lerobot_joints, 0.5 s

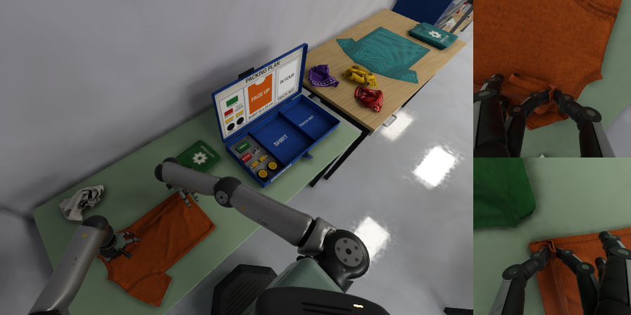R joints 88 -14 -144 26 -62 49 -40, 673 -52 44, -8 0 -100, -100 -2 8, 0, tips 0 -10 146, 23 78 145, 0 6 148, -23 78 145. L joints 97 31 -123 76 -70 6 64, 606 314 49, 0 17 -99, -33 93 16, 0, tips 0 10 146, 23 -80 145, 0 -8 148, -23 -78 145. Torso joints 737. Base. Camera 202 31 1053, 39 -35 -85, -64 -77 3
{"right_j1.pos": 88.3, "right_j2.pos": -14.1, "right_j3.pos": -144.1, "right_j4.pos": 25.6, "right_j5.pos": -61.5, "right_j6.pos": 48.8, "right_j7.pos": -39.6, "right_grip.pos": 0, "right_thumb_x.pos": 0.0, "right_thumb_y.pos": -9.8, "right_thumb_z.pos": 145.8, "right_index_x.pos": 23.0, "right_index_y.pos": 78.1, "right_index_z.pos": 144.7, "right_middle_x.pos": 0.0, "right_middle_y.pos": 6.4, "right_middle_z.pos": 148.3, "right_ring_x.pos": -23.0, "right_ring_y.pos": 78.2, "right_ring_z.pos": 144.8, "left_j1.pos": 97.4, "left_j2.pos": 31.3, "left_j3.pos": -123.0, "left_j4.pos": 76.2, "left_j5.pos": -70.0, "left_j6.pos": 5.8, "left_j7.pos": 64.2, "left_grip.pos": 0, "left_thumb_x.pos": 0.0, "left_thumb_y.pos": 9.5, "left_thumb_z.pos": 145.8, "left_index_x.pos": 23.0, "left_index_y.pos": -80.2, "left_index_z.pos": 144.5, "left_middle_x.pos": 0.0, "left_middle_y.pos": -7.9, "left_middle_z.pos": 147.9, "left_ring_x.pos": -23.0, "left_ring_y.pos": -78.0, "left_ring_z.pos": 144.8, "t1.pos": 736.5, "forward.pos": 0.0, "left.pos": 0.0, "turn_left.pos": 0.0}

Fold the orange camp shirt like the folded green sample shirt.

{"right_j1.pos": 88.8, "right_j2.pos": -12.3, "right_j3.pos": -143.2, "right_j4.pos": 30.6, "right_j5.pos": -58.4, "right_j6.pos": 45.9, "right_j7.pos": -36.2, "right_grip.pos": 0, "right_thumb_x.pos": 0.0, "right_thumb_y.pos": 9.8, "right_thumb_z.pos": 136.3, "right_index_x.pos": 23.0, "right_index_y.pos": 78.1, "right_index_z.pos": 144.6, "right_middle_x.pos": 0.0, "right_middle_y.pos": -22.8, "right_middle_z.pos": 131.4, "right_ring_x.pos": -23.0, "right_ring_y.pos": 78.5, "right_ring_z.pos": 144.6, "left_j1.pos": 95.7, "left_j2.pos": 30.9, "left_j3.pos": -123.4, "left_j4.pos": 75.0, "left_j5.pos": -68.6, "left_j6.pos": 5.2, "left_j7.pos": 63.9, "left_grip.pos": 0, "left_thumb_x.pos": 0.0, "left_thumb_y.pos": -8.7, "left_thumb_z.pos": 136.2, "left_index_x.pos": 23.0, "left_index_y.pos": -80.6, "left_index_z.pos": 144.2, "left_middle_x.pos": 0.0, "left_middle_y.pos": 21.2, "left_middle_z.pos": 131.2, "left_ring_x.pos": -23.0, "left_ring_y.pos": -78.2, "left_ring_z.pos": 144.6, "t1.pos": 737.3, "forward.pos": -0.2, "left.pos": 0.0, "turn_left.pos": 0.0}
